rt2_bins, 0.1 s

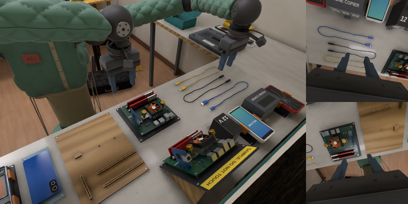R 504 268 178, 1 0 -100, 22 -98 0, 60. L 519 690 170, 0 0 -100, 22 -98 0, 44. Camera 975 165 583, -64 29 -71, 39 92 3

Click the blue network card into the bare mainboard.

1 128 128 128 128 128 128 115 128 128 128 128 128 128 154
